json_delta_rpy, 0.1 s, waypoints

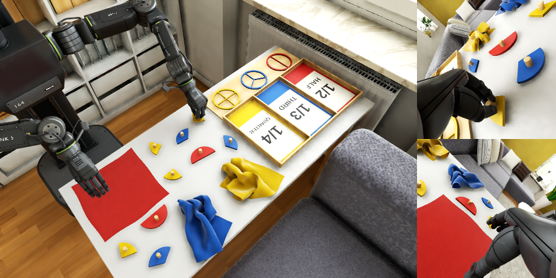R 568 -17 130, 0 0 -100, 100 0 0, 81, tips 13 -10 103, 18 89 104, 3 90 105, -11 90 102, -24 88 86. L 525 423 28, 0 0 -100, -100 0 0, 4, tips 13 -29 105, 20 -46 105, 6 -47 106, -8 -34 49, -18 -35 44. Base. Camera 1140 -32 926, -45 37 -81, 68 73 -5

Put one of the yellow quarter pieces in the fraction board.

{"right": {"position": {"x": -0.4, "y": -0.1, "z": -0.2}, "rotation": {"roll": 0.1, "pitch": -0.1, "yaw": 0.0}}, "left": {"position": {"x": -0.8, "y": 10.5, "z": 26.7}, "rotation": {"roll": 0.1, "pitch": 0.2, "yaw": 0.0}, "grip": 0.00, "thumb": {"thumb_x": -0.3, "thumb_y": -10.0, "thumb_z": -3.0}, "index": {"index_x": -0.8, "index_y": 2.2, "index_z": -1.0}, "middle": {"middle_x": -0.4, "middle_y": 6.8, "middle_z": -3.2}, "ring": {"ring_x": 0.0, "ring_y": -0.6, "ring_z": -0.5}, "little": {"little_x": 0.2, "little_y": 0.0, "little_z": -0.2}}}
